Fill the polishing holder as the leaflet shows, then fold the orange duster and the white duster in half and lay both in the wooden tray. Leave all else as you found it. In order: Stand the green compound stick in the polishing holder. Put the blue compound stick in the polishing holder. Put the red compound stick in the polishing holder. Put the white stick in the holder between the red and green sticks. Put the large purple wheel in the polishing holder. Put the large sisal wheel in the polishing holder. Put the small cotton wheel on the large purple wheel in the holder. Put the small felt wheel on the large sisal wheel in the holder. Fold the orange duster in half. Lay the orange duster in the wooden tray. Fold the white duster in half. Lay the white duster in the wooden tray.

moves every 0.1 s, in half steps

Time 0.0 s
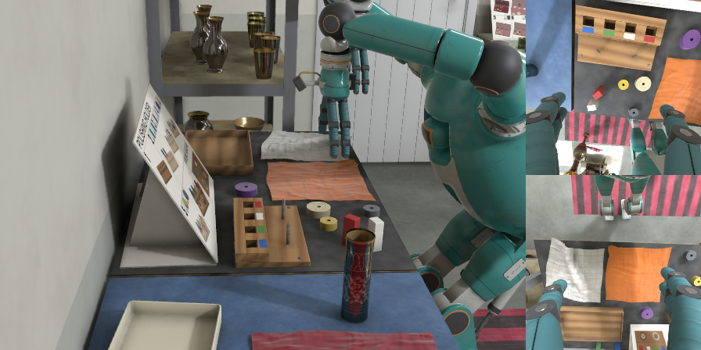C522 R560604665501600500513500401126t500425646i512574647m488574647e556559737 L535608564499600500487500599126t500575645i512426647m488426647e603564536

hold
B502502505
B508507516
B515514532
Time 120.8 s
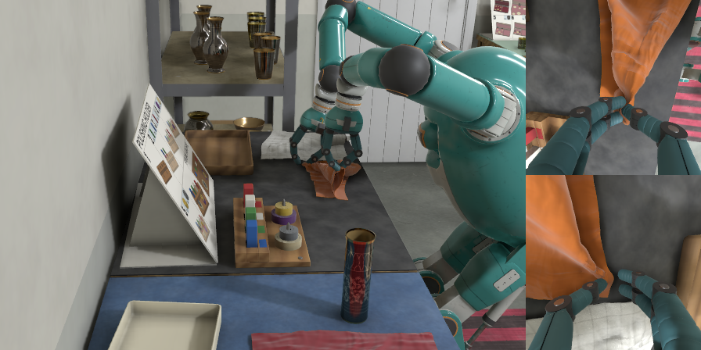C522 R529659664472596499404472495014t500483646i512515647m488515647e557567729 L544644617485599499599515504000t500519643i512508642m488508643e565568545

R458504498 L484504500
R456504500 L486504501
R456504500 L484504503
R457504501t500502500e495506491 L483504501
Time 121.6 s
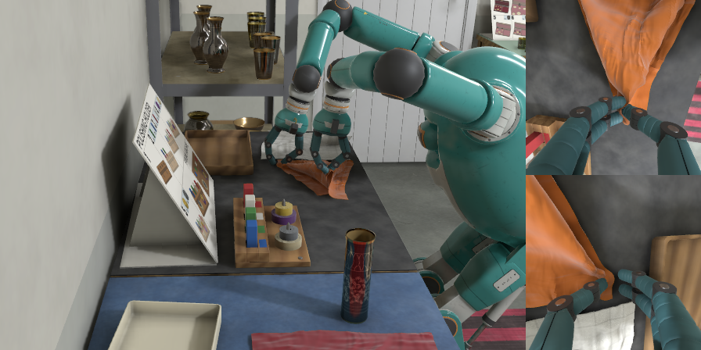C522 R512659663472596499404472495013t500484646i512515647m488515647e554572727 L537645617485599499599515504000t500519643i512508642m488508643e563570546

R464486500 L484504500
R473474499 L487502500
R486466498t500499500 L490502500
R497464500
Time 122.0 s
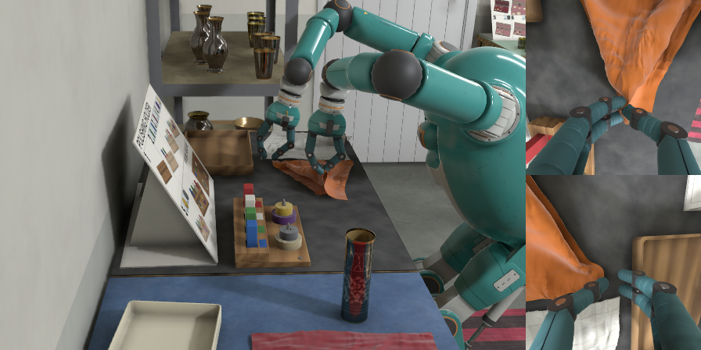C522 R507653663472596499404472495013t500485646i512515647m488515647e554572726 L535646618485599499599515504000t500519643i512508642m488508643e562571547

R503464500 L498502501
R508470501e510478502 L498500501
R507482499
hold
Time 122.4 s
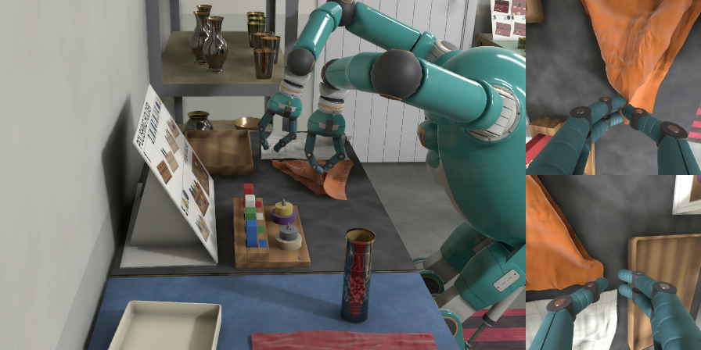C522 R508648663471596498404471495013t500484646i512515647m488515647e556568727 L535646618485599499599515504000t500519643i512508642m488508643e562571547

hold
hold
R521500501500500497500t500498500i500502500m500502500
R542500502499500493500t500497500i500504500m500504500
R557500500500500490500t500496500i500505500m500504500
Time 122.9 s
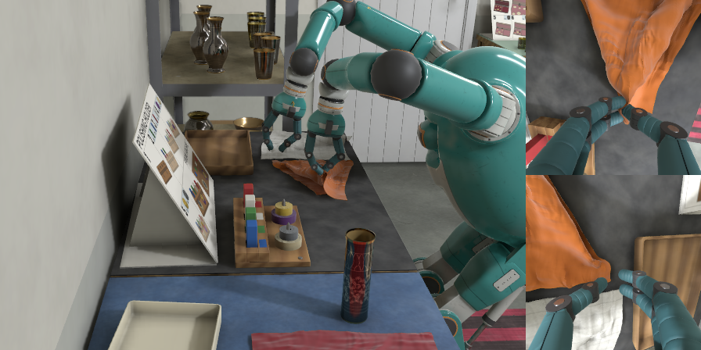C522 R513648663474596498404474495016t500482646i512516647m488516647e557567728 L535646618485599499599515504000t500519643i512508642m488508643e562571547

R564500500501500489500i500503500
R567500497501500489500t500496500i500504500m500504500e509486505
R567502497500500487500e508488504
R567502500502500486500t500495500i500505500m500505500e507490505
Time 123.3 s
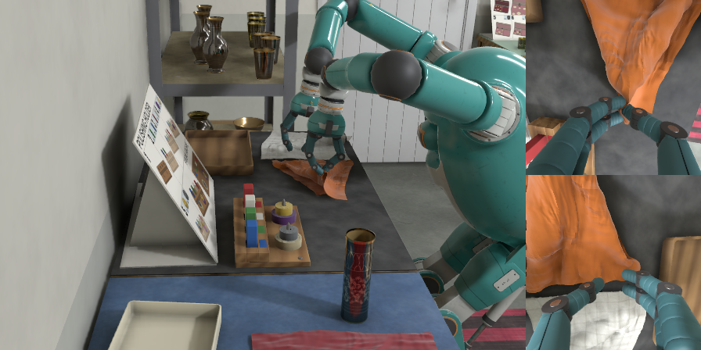C522 R527648663482598499402482495025t500478646i512521647m488521647e559565730 L535646618485599499599515504000t500519643i512508642m488508643e562571547

R567500500500500487500t500497500i500503500m500503500e507490505
R567502500500500487500t500495500i500505500m500505500
R567502500501500489500t500497500m500503500
R568502499501500489500t500494500i500506500m500506500
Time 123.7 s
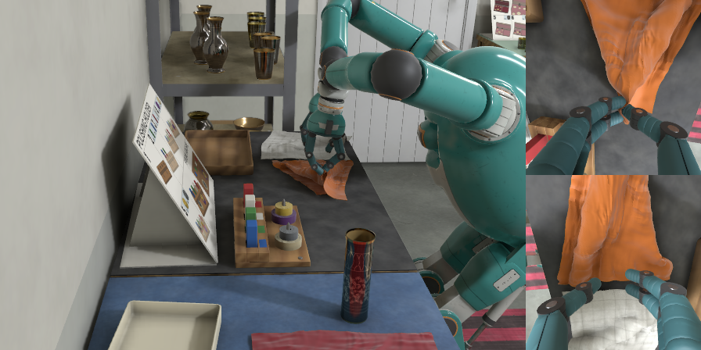C522 R542648663491600499401491495034t500473646i512525647m488525647e560563731 L535646618485599499599515504000t500519643i512508642m488508643e562571547

R566502498500500487500t500497500i500503500m500503500
R554502500501500489500t500496500i500504500m500505500
R541500500501500492500e503494497
R523500500e504492499
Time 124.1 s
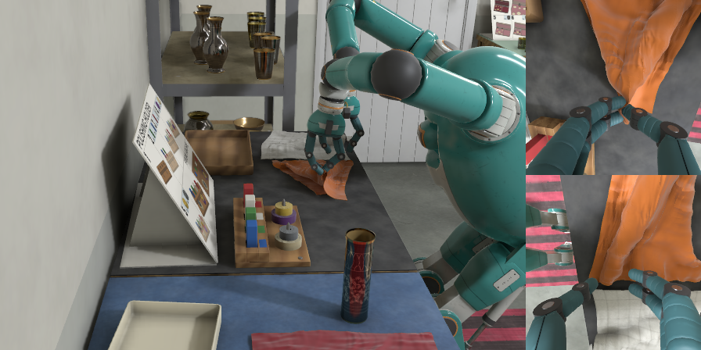C522 R554649663498600500400498494043t500469646i512530647m488530647e560562731 L535646618485599499599515504000t500519643i512508642m488508643e562571547

R507500499500500497500
hold
hold
R496508498500514500500
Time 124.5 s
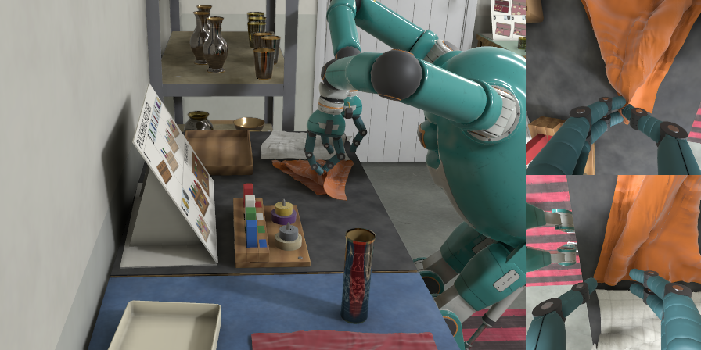C522 R555649663499600500400499494045t500468646i512530647m488531647e561562731 L535646618485599499599515504000t500519643i512508642m488508643e562571547

R493514498500528500500
R490516498500532500500
R490516498500532500500
R493520498500528500500
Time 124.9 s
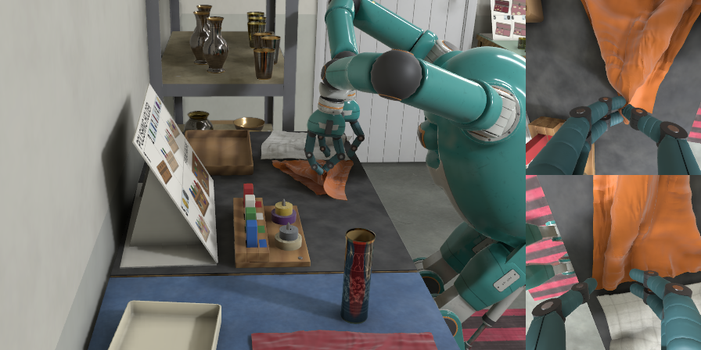C522 R553652662499600500401499517045t500468646i512530647m488531647e559563729 L535646618485599499599515504000t500519643i512508642m488508643e562571547

R493524498500522500500
R496524498498514501500
R500524500e495506491
R501522502
